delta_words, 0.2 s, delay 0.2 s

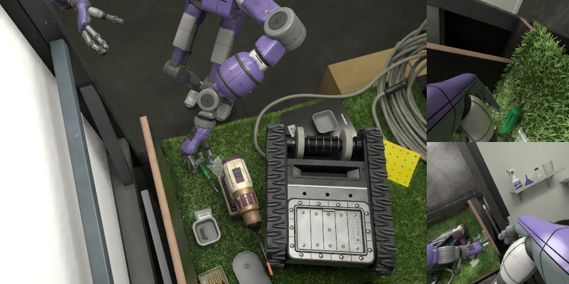R -361 996 807, 83 46 -31, -28 -13 -95, 96, tips 15 -12 123, 21 106 124, 4 106 125, -13 107 122. L -97 1208 447, 31 77 -56, 86 2 51, 26, tips 15 -18 124, 16 -75 125, 6 -44 75, -10 -40 66. Camera 1242, -5 92 40, 100 5 0

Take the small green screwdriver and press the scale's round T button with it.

R right 0 tipaway 0 L right 2 down 22 near 3 tipaway 0 close 9t500494500i500506500m500500500r500499500
